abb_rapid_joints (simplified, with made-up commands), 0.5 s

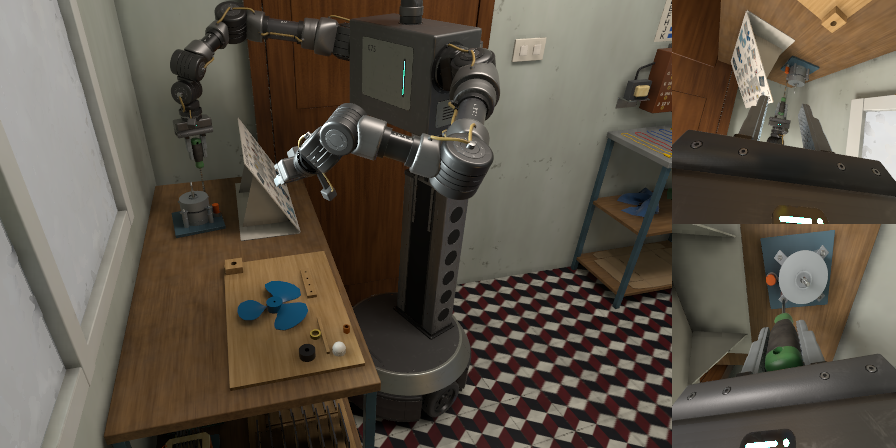R joints 105 40 -126 83 -65 15 -132, 576 -402 226, 0 0 -100, 99 -10 0, 33. L joints 71 42 -62 102 -63 17 61, 530 114 326, 0 -78 -62, 100 0 0, 40. Torso joints 848. Base. Camera 1038 1063 842, -48 -71 -52, -82 57 -2
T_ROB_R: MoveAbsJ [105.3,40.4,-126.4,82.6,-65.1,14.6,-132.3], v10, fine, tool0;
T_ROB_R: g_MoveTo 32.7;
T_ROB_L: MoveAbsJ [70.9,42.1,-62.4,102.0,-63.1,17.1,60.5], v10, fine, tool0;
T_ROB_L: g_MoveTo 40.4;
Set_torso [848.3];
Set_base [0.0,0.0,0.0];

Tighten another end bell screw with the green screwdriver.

T_ROB_R: MoveAbsJ [101.6,41.5,-120.2,81.1,-69.0,12.1,-104.4], v50, fine, tool0;
T_ROB_R: g_MoveTo 19.6;
T_ROB_L: MoveAbsJ [71.0,42.0,-62.4,101.8,-63.2,17.1,60.4], v10, fine, tool0;
Set_base [0.1,0.0,0.0];
